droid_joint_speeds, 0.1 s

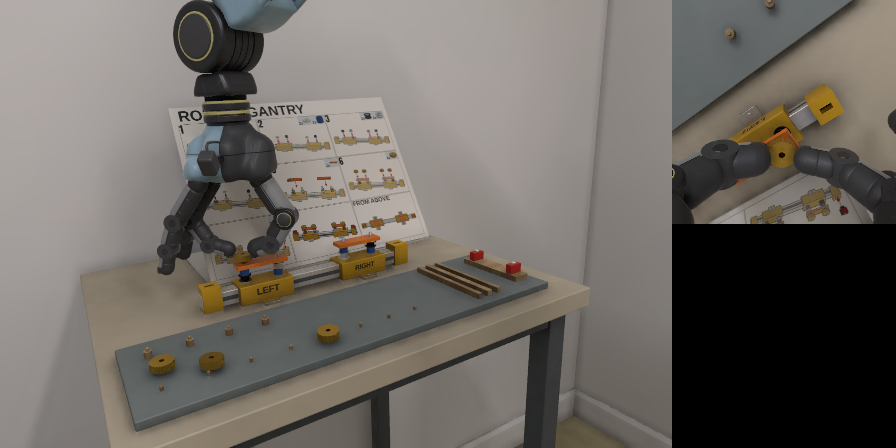R joints 26 65 6 60 -7 55 -22, 865 -338 69, 0 0 -100, 100 4 0, 17, tips 0 -22 158, 30 95 176, 0 18 160, -30 98 175. Torso joints 621. Camera 618 261 272, 18 -95 -26, -98 -17 -5

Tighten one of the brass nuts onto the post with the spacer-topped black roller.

[0.00, 0.00, 0.00, 0.00, 0.00, 0.00, 0.00, 0.99, 0.000, 0.000, 0.000, 0.000, 0.000, 0.000, 0.000, 0.000, 0.000, 0.000, -0.012, 0.004, 0.000]
